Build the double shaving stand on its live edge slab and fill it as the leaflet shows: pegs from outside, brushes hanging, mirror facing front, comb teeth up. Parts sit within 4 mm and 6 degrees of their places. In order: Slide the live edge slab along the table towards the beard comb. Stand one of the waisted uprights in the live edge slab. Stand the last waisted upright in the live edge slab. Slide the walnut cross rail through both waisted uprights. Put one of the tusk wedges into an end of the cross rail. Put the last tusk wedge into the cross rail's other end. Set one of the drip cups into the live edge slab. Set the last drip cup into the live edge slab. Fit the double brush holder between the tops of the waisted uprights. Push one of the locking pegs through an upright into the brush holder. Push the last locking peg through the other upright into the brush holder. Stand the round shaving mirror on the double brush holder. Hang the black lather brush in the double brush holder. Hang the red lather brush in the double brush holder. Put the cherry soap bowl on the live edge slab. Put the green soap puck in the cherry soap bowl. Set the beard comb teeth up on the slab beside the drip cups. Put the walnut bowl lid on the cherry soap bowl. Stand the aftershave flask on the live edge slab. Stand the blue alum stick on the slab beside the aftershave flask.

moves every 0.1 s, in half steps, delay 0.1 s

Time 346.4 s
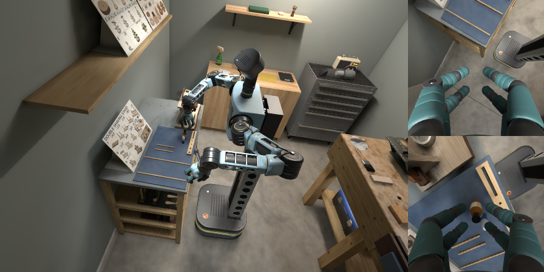C542 R497758558501600500580499440029t518478631i519523631m481523631r481478631e540688619 L513702404478593528591509540021t519518631i519481631m481481631r481518631e602652390

R504532501e499510494
R502520502502500502500
hold
hold
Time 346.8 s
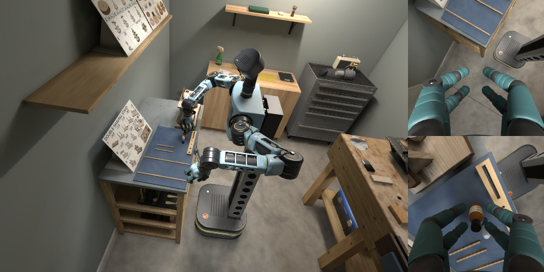C542 R497764558501600500580500440029t518478631i519523631m481523631r481478631e540689618 L513702404478593528591509540021t519518631i519481631m481481631r481518631e602651390

Rt500504500i500496500m500496500r500505500
hold
Rt500504500i500496500r500505500
Rt500504500i500496500m500496500r500505500
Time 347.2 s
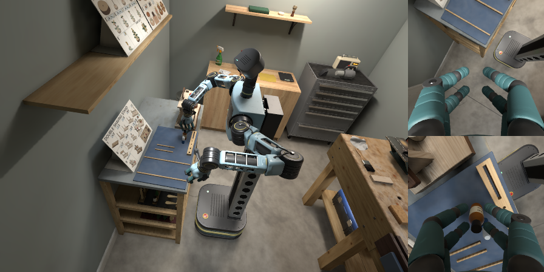C542 R497764558500600501580500440023t518481631i519520631m481520631r481482631e540689618 L513702404478593528591509540021t519518631i519481631m481481631r481518631e602651390

Rt500504500i500496500m500496500
Ri500496500
Ri500498499r500503499
Rt500505498i500491497m500491497r500511496
R504498501t500510496i500484493m500483493r500518492
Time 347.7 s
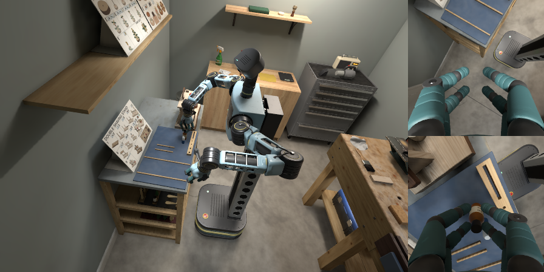C542 R497764558500600501580500440013t518485631i519515630m481517631r481485631e540689618 L513702404478593528591509540021t519518631i519481631m481481631r481518631e602651390

R502486500t500510495i500485493m500482492r500519491
R502472500t500505498i500492496m500484493r500516493
R502466500t500494504i500509505m500498501r500499501
R502468500t500494504
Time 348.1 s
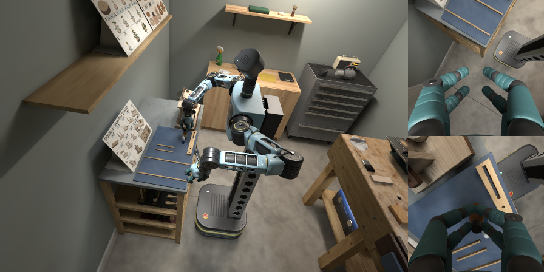C542 R497762558500600501580500440000t518492628i519505626m481516630r481487630e540689618 L513702404478593528591509540021t519518631i519481631m481481631r481518631e602651390

R502478500m500497501
Rm500496500
Rt500499500m500496499
Ri500501500m500496499r500503499
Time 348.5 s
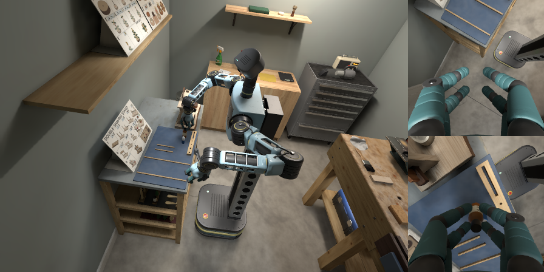C542 R497758558500600501580500440010t518487631i519513631m481516632r481484632e540687619 L513702404478593528591509540021t519518631i519481631m481481631r481518631e602651390

Rm500496498
Rr500504499
Rm500495498
Rr500505498
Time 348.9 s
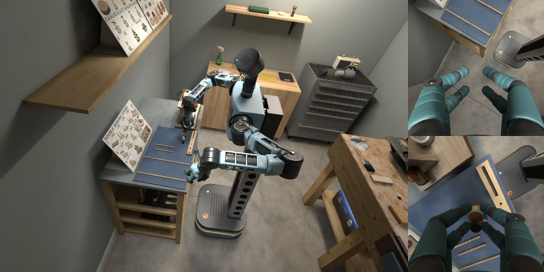C542 R497758558500600501580500440011t518486631i519514631m481515632r481484632e540687619 L513702404478593528591509540021t519518631i519481631m481481631r481518631e602651390

hold
Rm500495498
Rr500506498
R499494504
